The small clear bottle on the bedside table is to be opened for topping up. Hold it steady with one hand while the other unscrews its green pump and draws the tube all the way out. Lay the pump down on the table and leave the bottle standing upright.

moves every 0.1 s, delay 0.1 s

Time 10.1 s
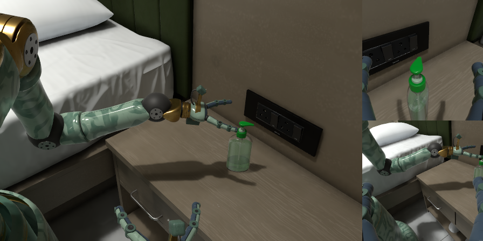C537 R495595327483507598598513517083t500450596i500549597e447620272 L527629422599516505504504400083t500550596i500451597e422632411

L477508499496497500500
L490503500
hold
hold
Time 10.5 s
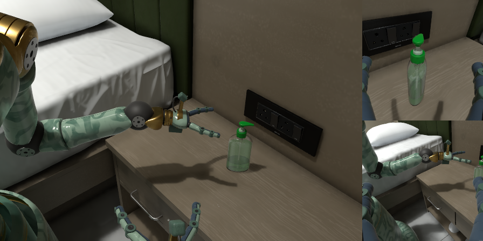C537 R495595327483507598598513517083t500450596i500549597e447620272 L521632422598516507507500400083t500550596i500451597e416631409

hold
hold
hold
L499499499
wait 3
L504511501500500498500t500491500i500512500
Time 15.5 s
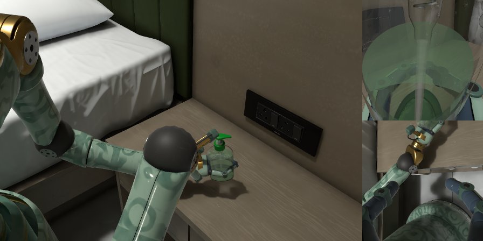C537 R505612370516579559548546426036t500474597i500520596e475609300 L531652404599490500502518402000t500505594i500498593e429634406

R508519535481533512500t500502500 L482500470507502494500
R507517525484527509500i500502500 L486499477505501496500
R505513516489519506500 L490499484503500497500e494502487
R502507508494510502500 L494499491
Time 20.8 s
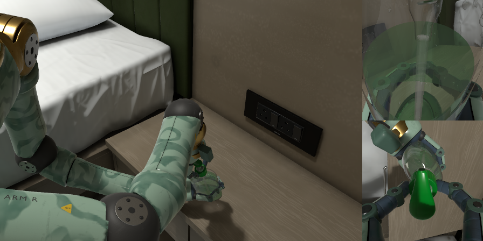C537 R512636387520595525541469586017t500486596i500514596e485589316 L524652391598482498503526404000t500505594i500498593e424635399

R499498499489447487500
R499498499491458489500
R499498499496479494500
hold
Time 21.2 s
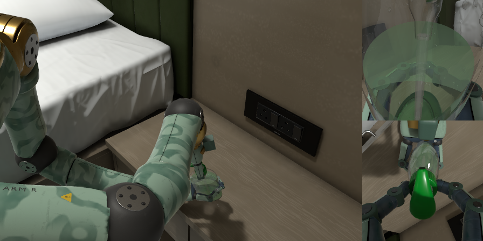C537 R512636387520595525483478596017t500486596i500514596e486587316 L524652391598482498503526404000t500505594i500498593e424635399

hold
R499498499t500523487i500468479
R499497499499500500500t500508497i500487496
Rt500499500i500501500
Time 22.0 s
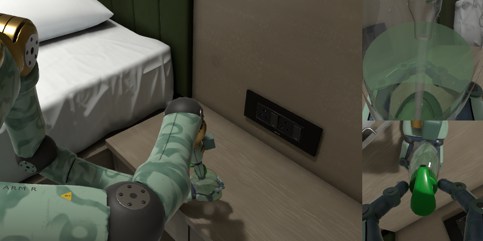C537 R512636387520595525484478596029t500480596i500520597e486586316 L524652392598482497502526404000t500505594i500498593e424635399

R497490497504521505500i500504500e501497496
R495485495508535509500e501499494
R495482494510546512500
R495483495511552514500
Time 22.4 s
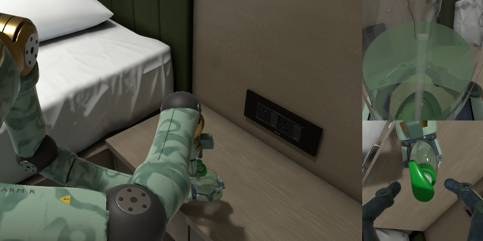C537 R510630385520595525532470590037t500476596i500524597e486585314 L524652391598482497502526404000t500505594i500498593e424634399

R496487497511553514500
R497492497511553514500
R499495498511554514500e497510500
R499497499511554514500e497510502
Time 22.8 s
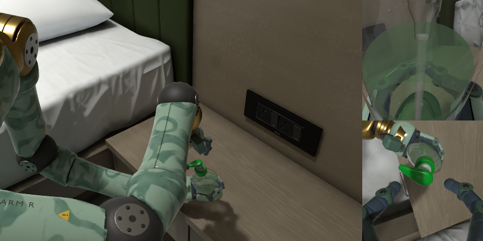C537 R510626384519595525590473534037t500476596i500524597e485590313 L524652391598482497502526404000t500505594i500498593e424635399

R499499500511553513500
R499499500511553513500
R499499499511553514500
R499499499511553514500e493513504
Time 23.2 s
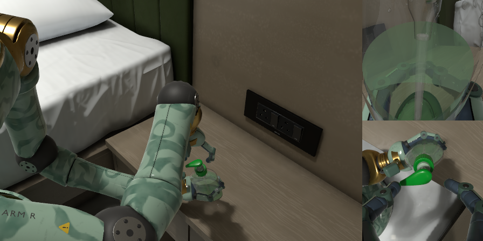C537 R509626384519595525589493456037t500476596i500524597e483596314 L524652391598482497502526404000t500505594i500498593e424635399

R499500500511551513500
R500503501508540510500
R501507501505525506500
R502515503502512503500
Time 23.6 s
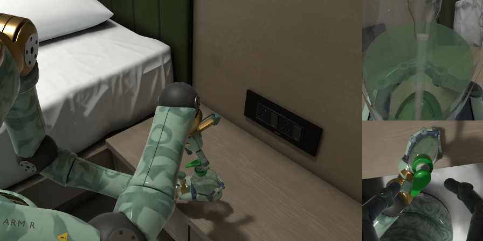C537 R510628385519595525550512414037t500476596i500524597e480601317 L524652391598482497502526404000t500505594i500498593e424635399

R503521505501504501500
R503520505
R503514503
R501506501
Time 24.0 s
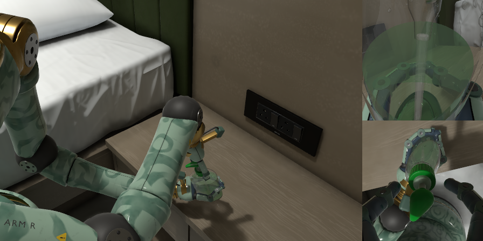C537 R511636387519595525547513413037t500476596i500524597e478603319 L524652391598482497502526404000t500505594i500498593e424635399

R499501500
hold
hold
R501498500t500505500i500494500
R502498500t500512500i500488500
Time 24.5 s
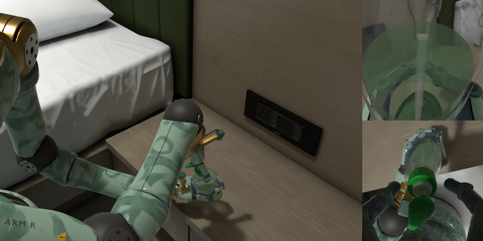C537 R512636387519595525547513413035t500477596i500523597e478603319 L524652391598482497502526404000t500505594i500498593e424635399

R501498500t500512500
Rt500504499i500494498
Rt500507497i500488495
R499499499500498499500t500512495i500481491
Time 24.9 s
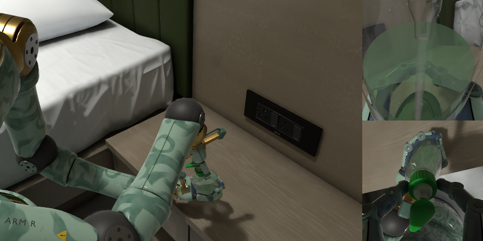C537 R512636387519595525547513413021t500484596i500515596e478603320 L524652391598482497502526404000t500505594i500498593e424635399

R499499499497487496500t500513495e504494498
R499498499494474493500t500514495i500481492
R499498499492462490500
R499498500491454488500
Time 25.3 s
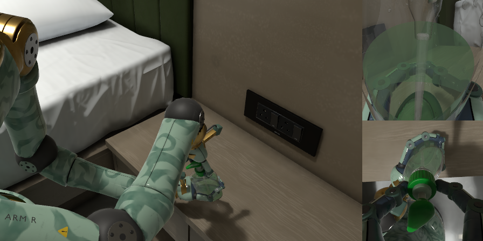C537 R512636387520595524575502433019t500485596i500514596e480600318 L524652391598482497502526404000t500505594i500498593e424634399

R499498500490450487500
R499498499490450487500e508486496
R499498499490450487500
R499498499489449487500
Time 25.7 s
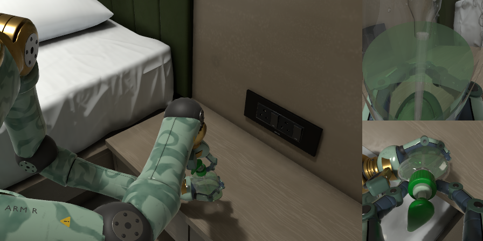C537 R512636387520595525598479501019t500485596i500515596e483595317 L524652391598482497502526404000t500505594i500498593e424635399

R499498499489449487500
R499498499490449487500
R499498499490449487500e505487499 Li500527477
R499498499490449487500
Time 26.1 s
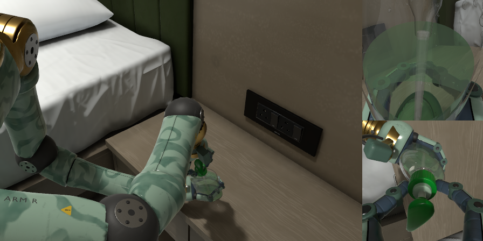C537 R512636387519595525564469570019t500485596i500515596e485590316 L524652391598482498502526404000t500505594i500498593e424635399

R499498499490449487500
R499498499490450487500
R500498499489450486500
R499498500489449486500e503488502
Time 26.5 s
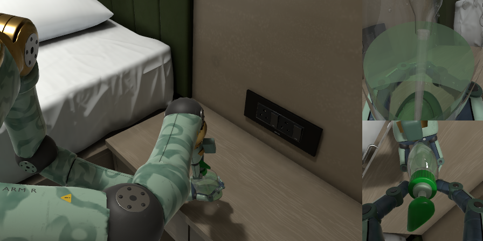C537 R512636387520595525493476597019t500485596i500515596e486586316 L524652391598482498502526404000t500505594i500498593e424635399

R499498499489449487500
R499498499490449487500
R499498499490449487500
R499498499490449487500
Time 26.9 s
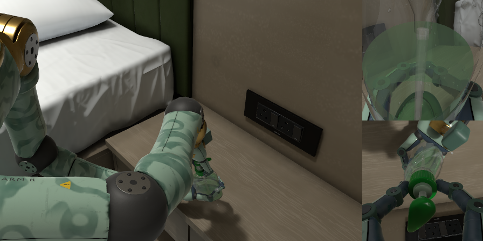C537 R512635387519595525425498567019t500485596i500515596e487582317 L524652391598482498502526404000t500505594i500498593e424635399

R499499499489450487500e502490503
R499498499490450486500
R499498499490449486500
R499498499489449487500
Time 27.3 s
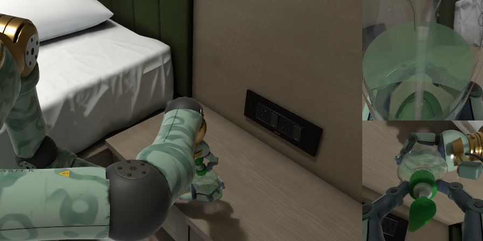C537 R512635387520595525402521497019t500485596i500515596e488578317 L524652391598482498502526404000t500505594i500498593e424635399

R499498500489449487500
R499498499490449487500e500493501
R499498499490449487500
R499498499490453487500
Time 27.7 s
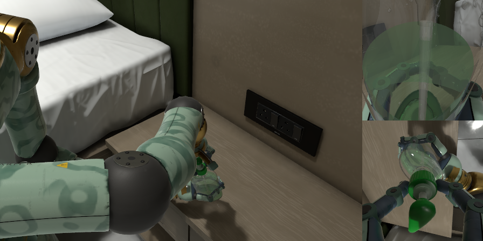C537 R512635387519595525437531429019t500485596i500515596e488575318 L524652391598482497502526404000t500505594i500498593e424634399

R498493498494470492500
R496485496
R494475493500498499500
R492466490e503477487
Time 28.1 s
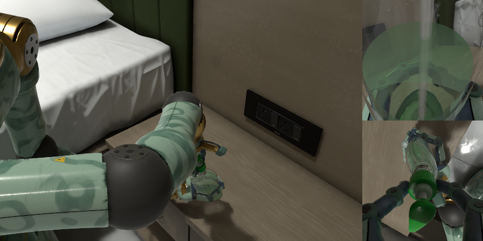C537 R511629385520595525460531414019t500485596i500515596e489571316 L524652391598482497502526404000t500505594i500498593e424635399

R491459489e502473486
R490455488e500472483
R491459489
R492466491
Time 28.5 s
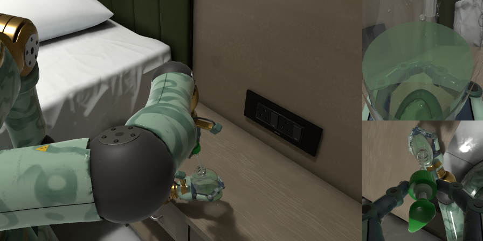C537 R507612381520595525460531414019t500485596i500515596e489559309 L524652391598482497502526404000t500505594i500498593e424635399

R494476493
R496485495
R498492498
hold
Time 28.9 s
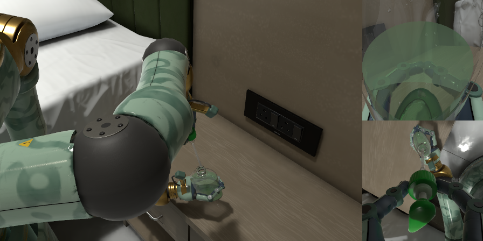C537 R506605379520595525460531414019t500485596i500515596e488556306 L524652391598482497502526404000t500505594i500498593e424635399

hold
hold
hold
hold
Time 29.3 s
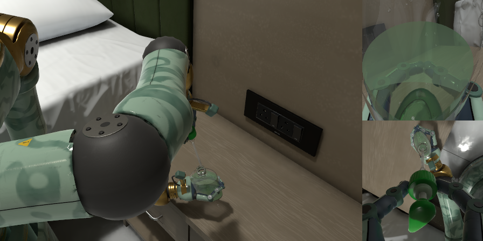C537 R506605379520595525460531414019t500485596i500515596e488555306 L524652391598482497502526404000t500505594i500498593e424635399

hold
hold
hold
hold
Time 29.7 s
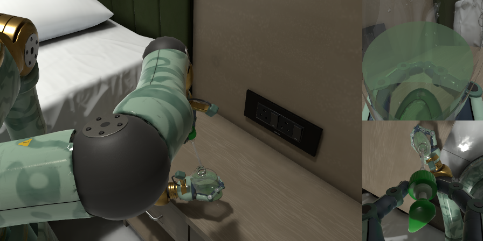C537 R506605379520595525460531414019t500485596i500515596e488556306 L524652391598482497502526404000t500505594i500498593e424635399

hold
hold
hold
hold
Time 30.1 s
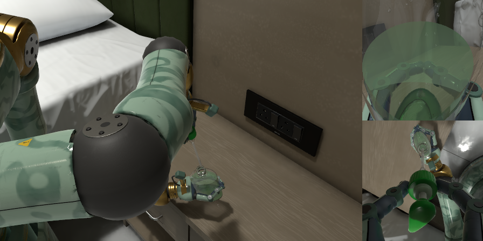C537 R506605379520595525460531414019t500485596i500515596e488556306 L524652391598482497502526404000t500505594i500498593e424635399

hold
hold
hold
hold
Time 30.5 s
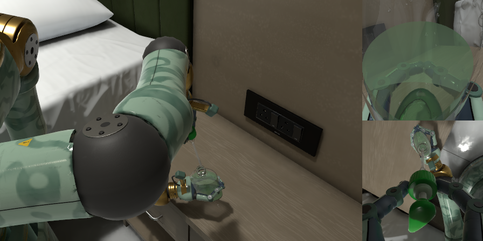C537 R506605379520595525460531414019t500485596i500515596e488556306 L524652391598482497502526404000t500505594i500498593e424635399

hold
hold
hold
hold
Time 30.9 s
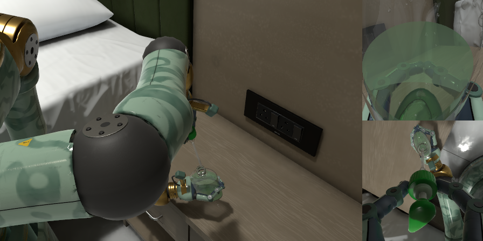C537 R506605379520595525460531414019t500485596i500515596e488556306 L524652391598482497502526404000t500505594i500498593e424635399

hold
Rt500513494i500481493
hold
Lt500476480i500527478
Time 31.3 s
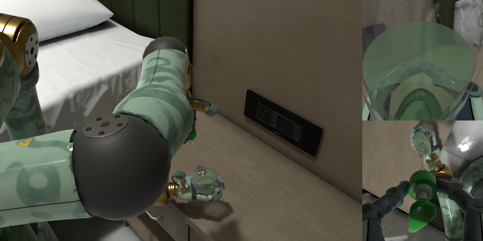C537 R506605379520595525460531414019t500485595i500515597e488556306 L524652391598482497502526404000t500505594i500498593e424635399

hold
hold
Rt500512495i500479491
hold
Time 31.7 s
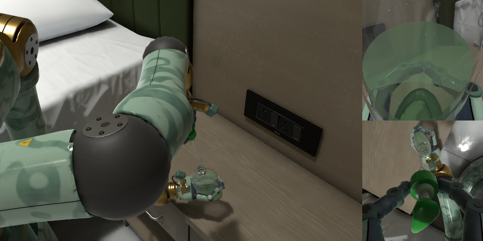C537 R506605379520595525460531414019t500486595i500516597e488556306 L524652391598482497502526404000t500505594i500498593e424635399

hold
hold
hold
hold
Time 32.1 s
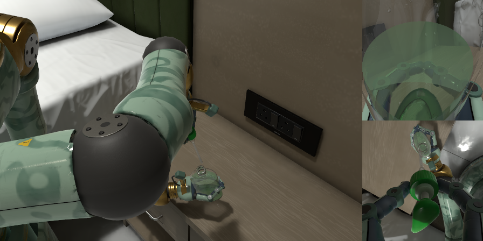C537 R506605379520595525460531414019t500486595i500516597e488556306 L524652391598482497502526404000t500505594i500498593e424635399

hold
hold
hold
hold
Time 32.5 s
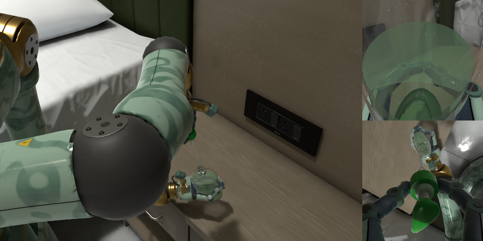C537 R506605379520595525460531414019t500486595i500516597e488556306 L524652391598482497502526404000t500505594i500498593e424635399

hold
hold
hold
hold
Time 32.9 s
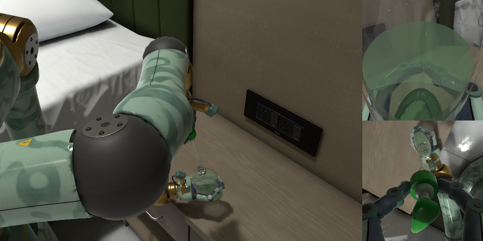C537 R506605379520595525460531414019t500486595i500516597e488556306 L524652391598482497502526404000t500505594i500498593e424635399

hold
hold
hold
R498502500501491491500 L508497511498500502500
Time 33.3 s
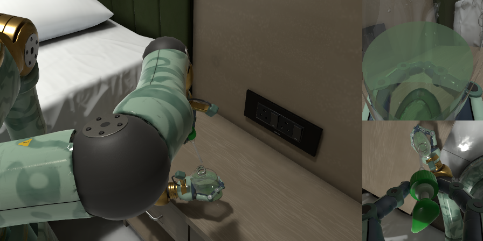C537 R506605379520595525460531414019t500486595i500516597e488556306 L524652391598482497502526404000t500505594i500498593e424635399

R499508500501482482500 L517496524495499504500
R508520502499476474500 L523495534493499506500
R518533505497474470500 L524494538492499507500
R522540507495475471500 L523494536492498507500
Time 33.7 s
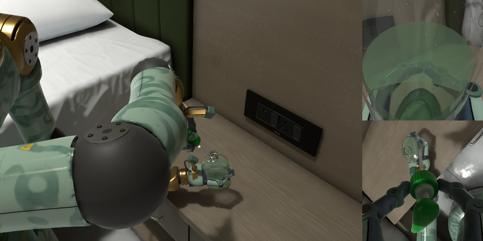C537 R510613380542585533501536407019t500486595i500516597e489559306 L533651404599489500502517402000t500505594i500498593e431633407

R523543507494479474500e502520516 L520495532493498506500
R524545506493483477500e500519520 L517498527494499505500
R523546505493486480500t500511496i500479490 L515500524494499504500
R520547504494488482500 L513502520495498504500
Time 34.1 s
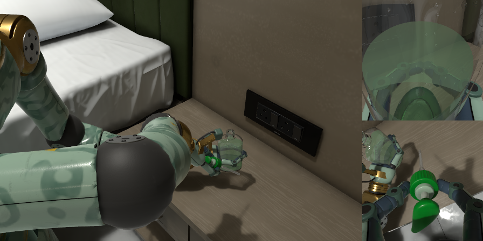C537 R521632384558571539536520409019t500486595i500515597e489568313 L541650417600497503503507400000t500505594i500498593e438630414

R518548503494490484500 L512505517496498504500
R515548502495492487500 L510508514496499503500
R511548501496493489500e486549512 L508511512497499502500
R506544500497495492500t500513495i500481492e484546511 L506512509498499502500
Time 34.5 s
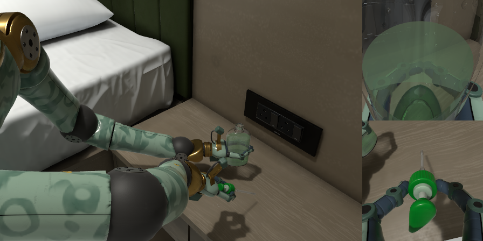C537 R527654385566562543551505414019t500485596i500515596e485587319 L546654424600502505505502400000t500505594i500498593e445627417

R503538499498497495500 L505512505
R501529498499499497500 L503510503499500501500
R499520498 L501507501
R498510499 L499503500
